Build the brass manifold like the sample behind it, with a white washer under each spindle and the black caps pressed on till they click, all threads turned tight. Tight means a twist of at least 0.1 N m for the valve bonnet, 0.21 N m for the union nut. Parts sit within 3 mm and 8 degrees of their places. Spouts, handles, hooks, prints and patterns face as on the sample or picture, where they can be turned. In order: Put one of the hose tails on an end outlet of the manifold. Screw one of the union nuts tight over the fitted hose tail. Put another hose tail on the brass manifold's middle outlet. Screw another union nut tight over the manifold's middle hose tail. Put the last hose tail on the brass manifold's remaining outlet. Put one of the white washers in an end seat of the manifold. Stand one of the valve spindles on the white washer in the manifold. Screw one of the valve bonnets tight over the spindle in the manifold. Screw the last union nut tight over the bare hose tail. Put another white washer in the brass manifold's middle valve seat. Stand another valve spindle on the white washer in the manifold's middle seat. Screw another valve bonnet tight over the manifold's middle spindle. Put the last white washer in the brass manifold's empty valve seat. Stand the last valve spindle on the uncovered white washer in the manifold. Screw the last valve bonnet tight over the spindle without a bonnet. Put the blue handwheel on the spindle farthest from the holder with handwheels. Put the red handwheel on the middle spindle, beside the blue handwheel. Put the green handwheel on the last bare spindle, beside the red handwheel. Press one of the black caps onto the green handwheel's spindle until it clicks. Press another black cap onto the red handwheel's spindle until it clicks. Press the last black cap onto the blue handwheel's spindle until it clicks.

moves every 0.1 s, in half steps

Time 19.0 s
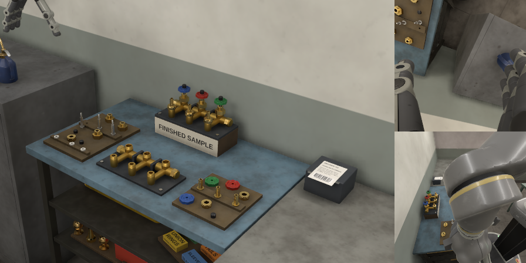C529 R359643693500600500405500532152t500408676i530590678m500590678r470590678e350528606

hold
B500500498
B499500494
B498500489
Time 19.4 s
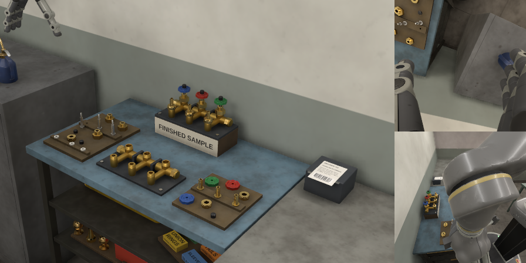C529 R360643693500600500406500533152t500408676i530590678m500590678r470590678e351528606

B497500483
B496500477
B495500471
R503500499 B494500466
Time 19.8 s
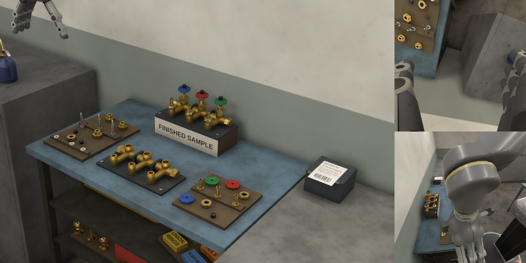C529 R369643687500600500409500540152t500408676i530590678m500590678r470590678e353528602

B493500461
B492500456
B491500452
B491500447
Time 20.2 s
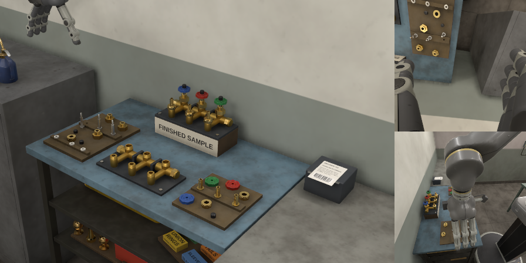C529 R385643676500600500415500553152t500408676i530590678m500590678r470590678e356528594

B490501443
B489501439
B489501435
R500498498 B488501432
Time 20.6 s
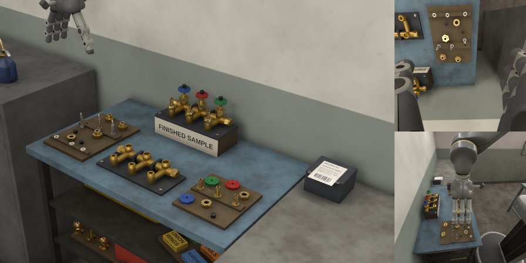C529 R400643659500600500425500566152t500408676i530590678m500590678r470590678e358528582

B487501429
B487501426
B487501424
B486501422
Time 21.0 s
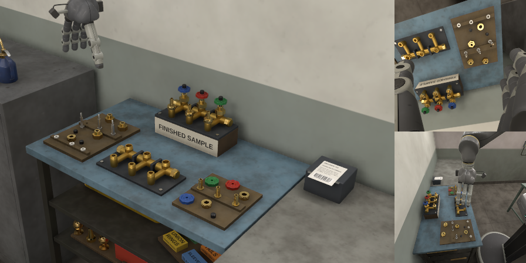C529 R419643629500600500445500583152t500408676i530590678m500590678r470590678e358528568

B486501420
R499500498 B486501418
B485501417
B485501417
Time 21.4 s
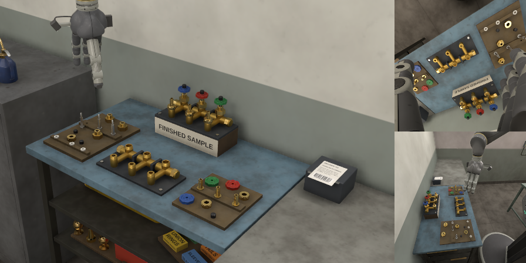C529 R429643595500600500468500595152t500408676i530590678m500590678r470590678e355528552

B485501417
B485501417
B486501417
B486501418
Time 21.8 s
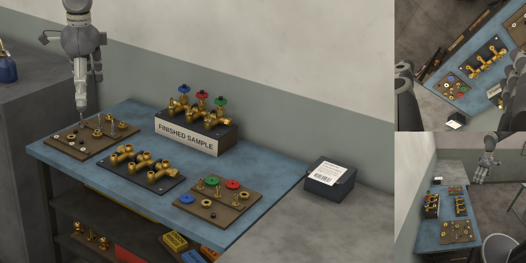C529 R429643560500600500494500600152t500408676i530590678m500590678r470590678e347528537

B486501420
B486501422
B486501424
B487501426
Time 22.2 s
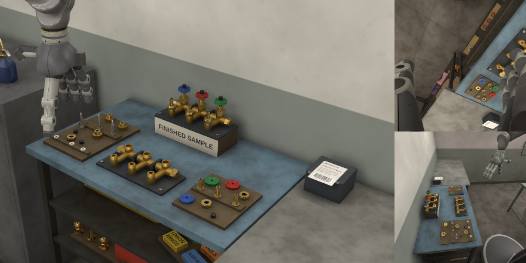C529 R422643528500600500518500598152t500408676i530590678m500590678r470590678e336528526

B488501428
B488501432
B488501436
R499500502 B489501439
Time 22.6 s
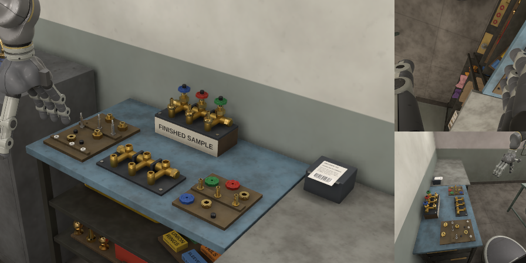C529 R411643506500600500536500593152t500408676i530590678m500590678r470590678e324528518

B490501443
R502500501 B491501448
B492501452
B492501457
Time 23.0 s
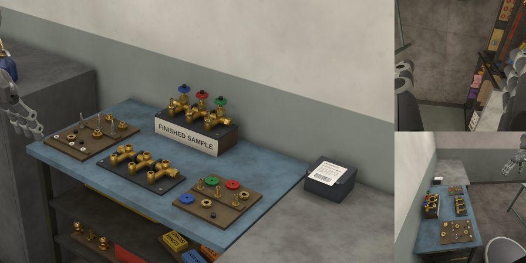C529 R396643486500600500552500585152t500408676i530590678m500590678r470590678e315528514

B493501461
R500500502 B494501467
B495501472
B496501477
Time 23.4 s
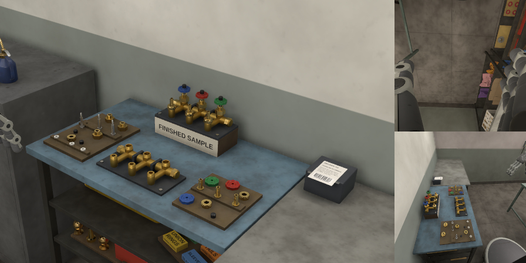C529 R388643477500600500560500580152t500408676i530590678m500590678r470590678e308528512

B497501483
R502500502 B498501488
B499501494
B501501500
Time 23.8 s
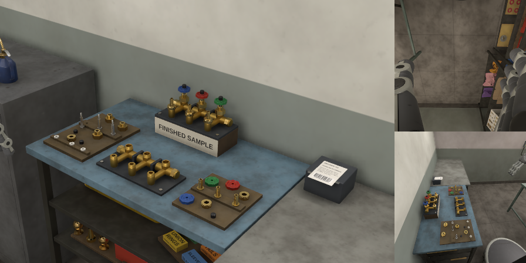C529 R384643474500600500563500578152t500408676i530590678m500590678r470590678e306528512

B505501509
B511501519
B516501528
B521501535
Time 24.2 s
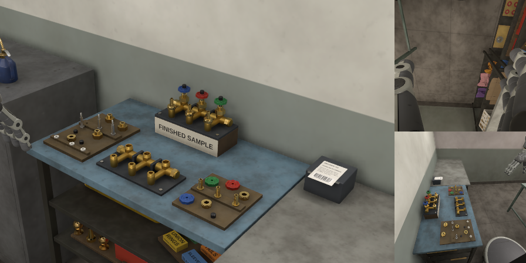C529 R395643479500600500557500582152t500408676i530590678m500590678r470590678e312528511

B525502543
R502500502 B529502551
B533502556
B536502562
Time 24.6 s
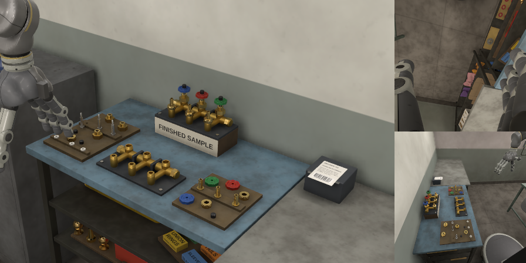C529 R415643491500600500543500590152t500408676i530590678m500590678r470590678e329528510

B538503568
B540503572
B541503573
B541503574
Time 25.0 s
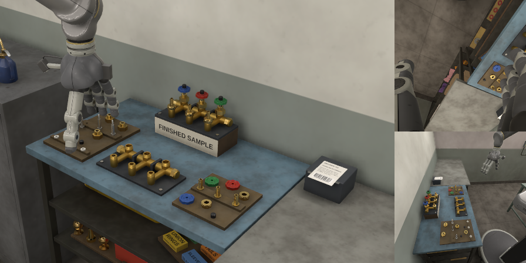C529 R441643514500600500522500598152t500408676i530590678m500590678r470590678e354528513

B540503574
B539503572
B538503569
B535502563
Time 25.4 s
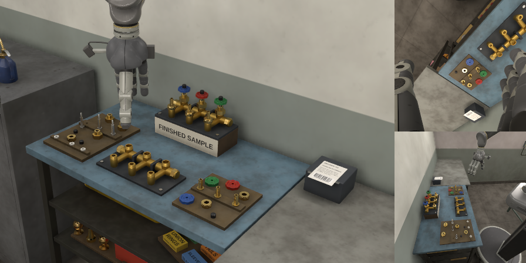C529 R463643547500600500495500600152t500408676i530590678m500590678r470590678e377528522

B532502557
B528502552
B524502544
B520501534
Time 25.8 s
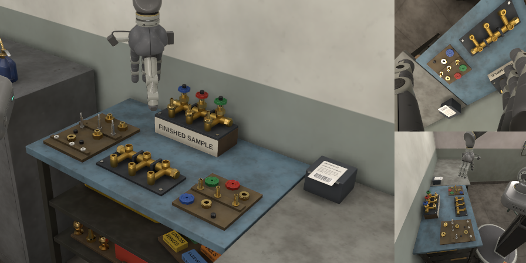C529 R472643570500600500479500598152t500408676i530590678m500590678r470590678e392528532

B515501524
R499498496 B509501516
R499498496 B504501509
hold
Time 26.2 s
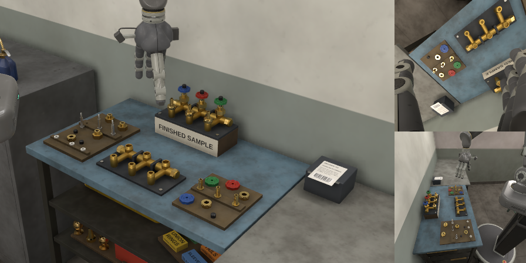C529 R475643575500600500476500597152t500408676i530590678m500590678r470590678e397528536

hold
hold
B500500500
R500506500
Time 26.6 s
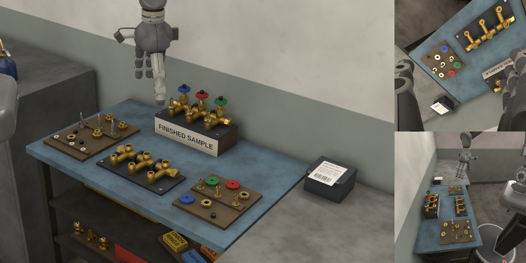C529 R475643575500600500476500597152t500408676i530590678m500590678r470590678e397528536

R500520500e500518500
R500536500e500536500
R500546500e502544499
R500548500e504544499
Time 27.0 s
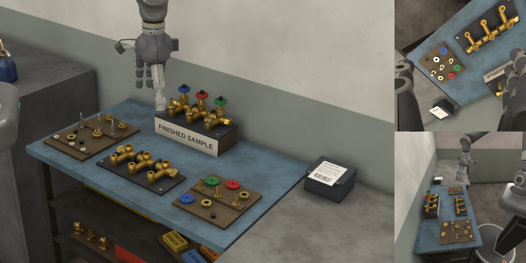C529 R475651575500600500476500597152t500408676i530590678m500590678r470590678e397535535

R500544500e503542500
R500538500e498540501
R500538500e498540501
R500536500e497540500
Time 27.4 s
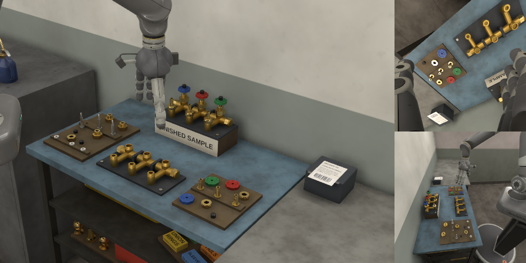C529 R475660575500600500476500597152t500408676i530590678m500590678r470590678e398544535

R500524500e493532500
hold
hold
hold
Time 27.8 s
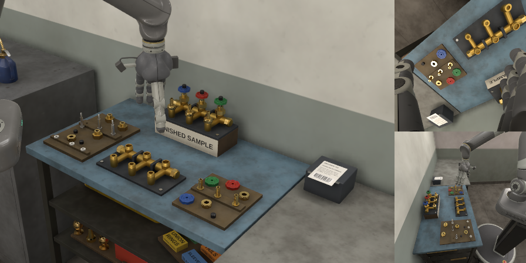C529 R475663575500600500476500597152t500408676i530590678m500590678r470590678e397548536

hold
hold
E505500
E524499
E554498
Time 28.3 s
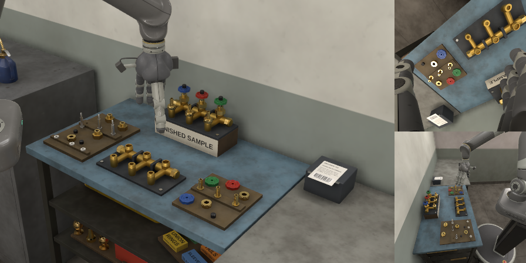C529 R475663575500600500476500597152t500408676i530590678m500590678r470590678e397548536

E588496
E616495
E632495
E635495
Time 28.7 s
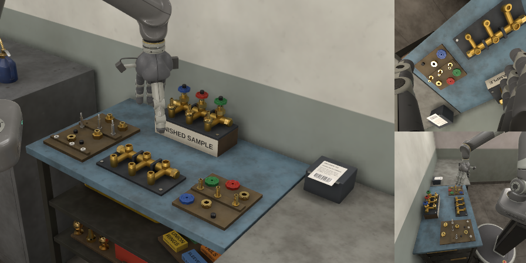C529 R475663575500600500476500597152t500408676i530590678m500590678r470590678e397548536

E623495
E599496
E564497
hold
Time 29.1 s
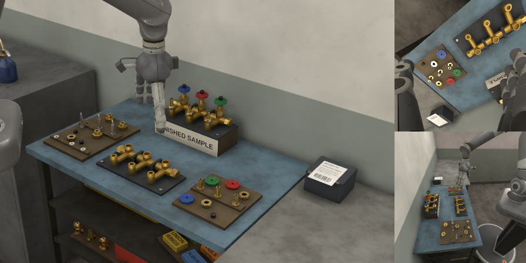C529 R475663575500600500476500597152t500408676i530590678m500590678r470590678e397548536

hold
hold
hold
hold
hold
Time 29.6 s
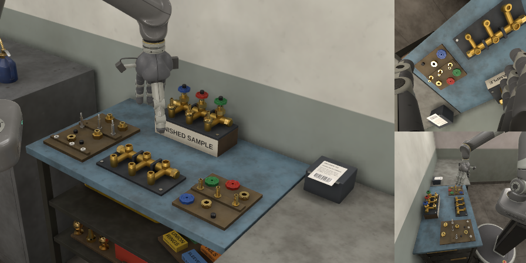C529 R475663575500600500476500597152t500408676i530590678m500590678r470590678e397548536

R522502498504492501500t500501500i500499500m500499500r500499500
R547506494507484503500t500510500i500490500m500490500r500490500
R569526492509482503500t500512500i500488500m500488500r500488500
R579544493509482503500t500510499i500489499m500489499r500489499
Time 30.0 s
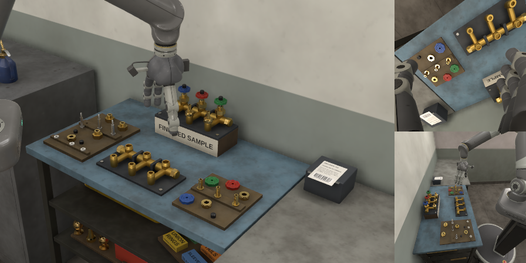C529 R484666574498600504467495594142t500416677i530581679m500581679r470581679e406553531

R579558495507482503500t500508499i500490499m500490499r500490499
R573568493508484501500t500507500i500489500m500489500r500489500
R564576494508486501500t500507500i500488500m500488500r500488500
R553580494506488500500t500507500i500488500m500488500r500488500
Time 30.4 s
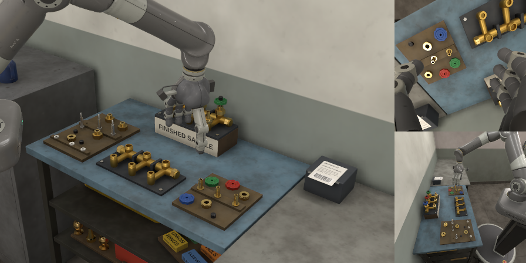C529 R500680573494599510455488589119t500425676i530568678m500568678r470568678e426568526

R544584497504488500500t500507499i500488500m500488500r500488500
R533584497504490500500t500508499i500488500m500488500r500488500
R520576497503494499500t500509499i500488500m500488500r500488500
R511562498503496499500t500510500i500488500m500488500r500488500
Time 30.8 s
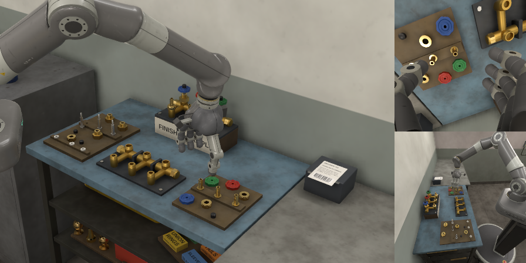C529 R507697572492599512449485585099t500432676i530555678m500555678r470555678e437581524

R504548501t500511500i500488500m500488500r500488500
R502536501t500511500i500488500m500488500r500488500
R500518500t500511500i500490500m500490500r500490500
R500504500500498500500t500511500i500495500m500495500r500495500
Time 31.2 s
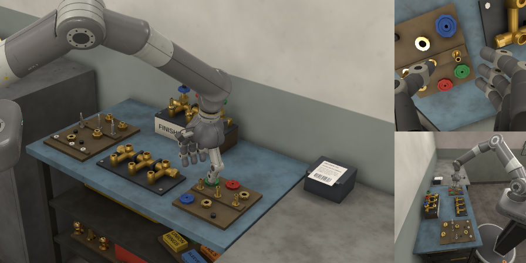C529 R508707572492599513448484584073t500444676i530540678m500540678r470540678e440585524

Rt500512500i500497500m500497500r500497500
Rt500512500
Rt500501500
Rt500502500i500497500m500497500r500497500
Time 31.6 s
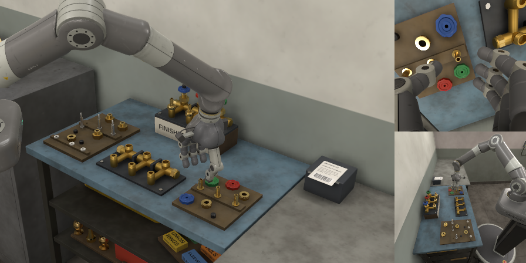C529 R508707572491599513447484584056t500457676i530536678m500536678r470536678e440586524

Rt500505499i500495499m500495499r500495499
Rt500505500i500499500m500499500r500499500
R500504500t500511500i500495500m500495500r500495500
R500518500t500511500i500489500m500489500r500489500
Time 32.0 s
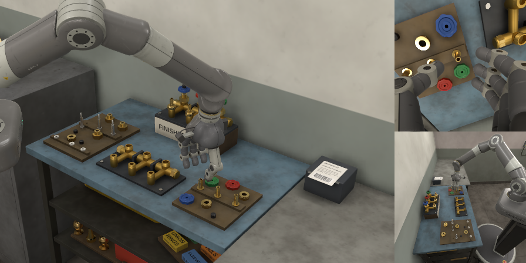C529 R508707572491599513447484584048t500461676i530533678m500533678r470533678e441586524

R501532498t500512500i500488500m500488500r500488500
R501536498t500512500i500488500m500488500r500488500
R500534500t500511500i500488500m500488500r500488500
R498530499t500511500i500495500m500495500r500495500
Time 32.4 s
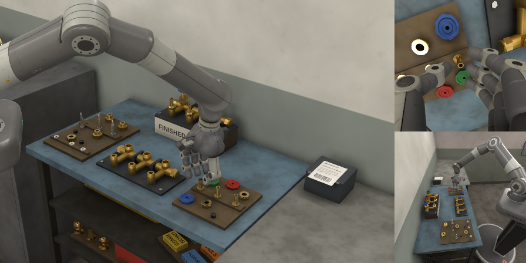C529 R508715572491599513447484584020t500475676i530518678m500518678r470518678e443590524

R500524500t500510500i500495500m500495500r500495500
R500516500t500504500i500497500m500497500r500497500
R500510500i500499500m500499500r500499500
R500506500t500502499i500499500m500497499r500499500
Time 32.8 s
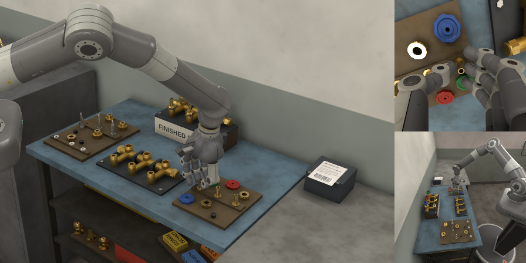C529 R508718572491599513447484584011t500482676i530514678m500516679r470514678e444592524

Rt500505498i500498499m500496498r500498499
Rt500507497i500497499m500494498r500497499
hold
Rt500507498i500497499m500493498r500497499
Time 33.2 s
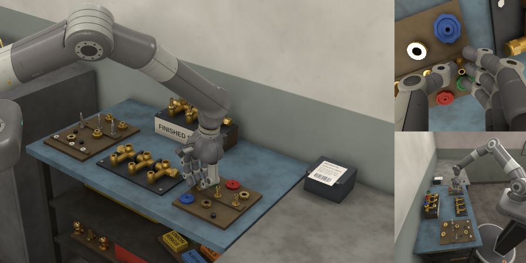C529 R508719572491599513447484584009t500484675i530512677m500516678r470512677e445592524

Rt500506498
Rm500492497
Rm500491497
R500492500
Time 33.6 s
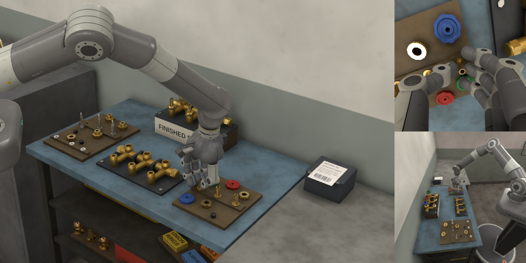C529 R508719572491599513447484584009t500485675i530510677m500516679r470510677e445592524

R498476499e490488492
R489460502500496500500
R462452509502490501500
R436456517502484501500
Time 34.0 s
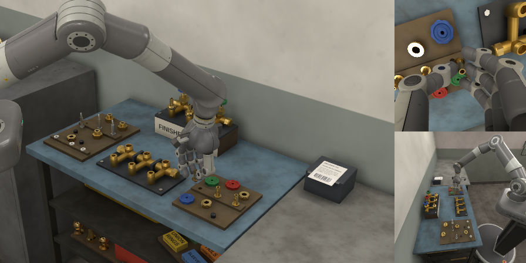C529 R503710574491599513443484581008t500485675i530510677m500516679r470510677e441587523

R416468520502480501500
R409478521501480503500
R411488522501482503500
R418496521501484503500
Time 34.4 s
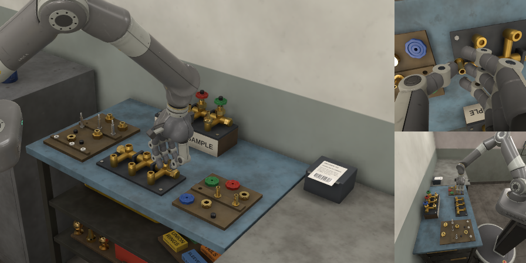C529 R483706578489599513432483571008t500485675i530510677m500516679r470510677e432576522

R427502518501484503500
R444506513501486503500
R460510509501488503500
R476510506501492503500
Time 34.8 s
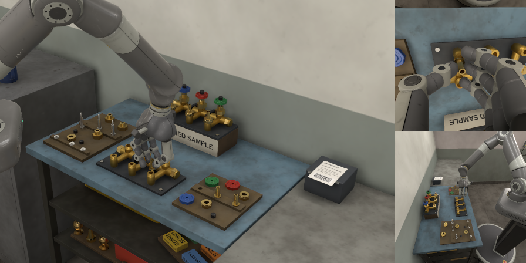C529 R472707581487598512426482564008t500485675i530510677m500516679r470510677e429572522

R490506503
hold
hold
R500508500498500499500
R500516500
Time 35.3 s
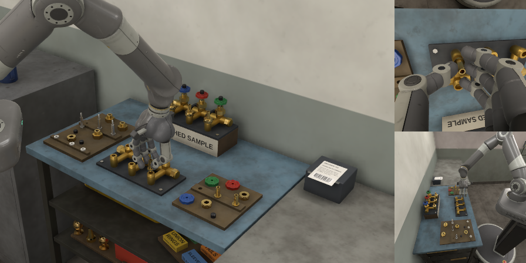C529 R471709581486598512425482563008t500485675i530510677m500516679r470510677e430573523

R500516500498500499500
R501512498
R500506500
hold
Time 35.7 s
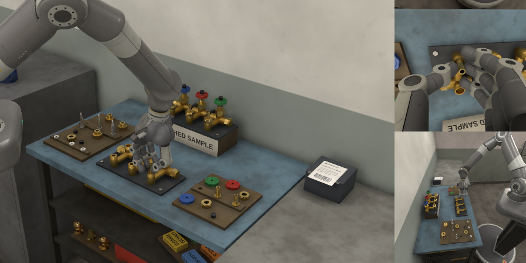C529 R471712581486598511425482564008t500485675i530510677m500516679r470510677e431574524

R500500500
hold
Rt500504499m500493498
R500500500500502500500t500501500m500497499
Rt500499500i500501500m500501500r500501500
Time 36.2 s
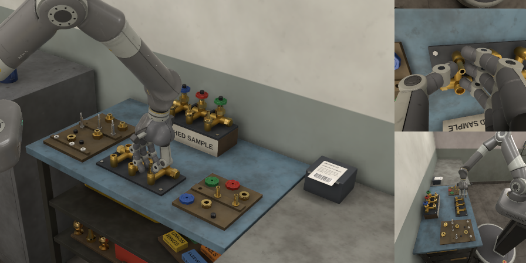C529 R471712581486598511425483564010t500484675i530510677m500517679r470510677e431574524

R500500500500502500500t500498500i500503500m500502500r500503500
Rt500497500i500504500m500503500r500504500
Rt500496500i500505500m500504500r500505500
R500496500t500488500i500514501m500511499r500514501
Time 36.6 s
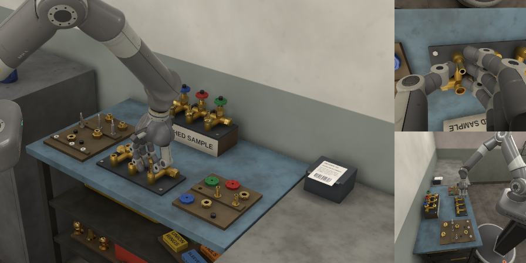C529 R471712581487598511426483565015t500481675i530513677m500520679r470513677e431574524

R503482499t500480500i500522501m500518499r500522501
R512468496499502497500i500520501m500515499r500520501
R540464489497506497500m500509500
R570468483495506496500m500503500
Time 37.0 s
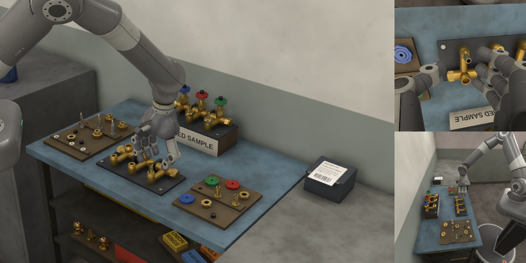C529 R475706580488599510427485566049t500464676i530535678m500536678r470535678e429571524

R589480480495506496500
R595490480496508494500
R596498478496508494500
R596504478495506496500
